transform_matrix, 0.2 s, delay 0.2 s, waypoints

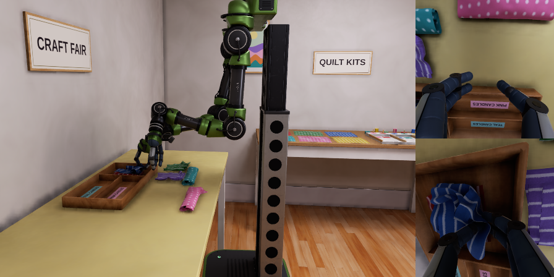R 558 35 849, 22 0 -97, -97 5 -22, 0, tips 0 -7 145, 12 3 147, -12 4 147. L 431 298 936, 0 0 -100, 10 100 0, 42, tips 0 30 145, 12 -29 147, -12 -29 147. Base. Camera 128 1750 1326, 5 -98 -18, -100 -5 1
right matrix: -0.050 -0.973 0.224 0.558 -0.999 0.050 -0.003 0.035 -0.009 -0.224 -0.975 0.849; gripper: 0.000; thumb: 0.000 -0.007 0.145; index: 0.012 0.003 0.147; middle: -0.012 0.004 0.147
left matrix: -0.995 0.099 -0.002 0.431 0.099 0.995 -0.001 0.298 0.002 -0.001 -1.000 0.936; gripper: 0.042; thumb: 0.000 0.030 0.145; index: 0.012 -0.029 0.147; middle: -0.012 -0.029 0.147
base: 0.000 0.000 0.000

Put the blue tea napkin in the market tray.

right matrix: -0.063 -0.976 0.210 0.556 -0.998 0.063 -0.004 0.035 -0.009 -0.210 -0.978 0.852; gripper: 0.008; thumb: 0.000 -0.019 0.145; index: 0.012 0.018 0.146; middle: -0.012 0.018 0.147
left matrix: -0.994 0.113 0.000 0.431 0.113 0.994 0.001 0.298 0.000 0.001 -1.000 0.936; middle: -0.012 -0.030 0.147
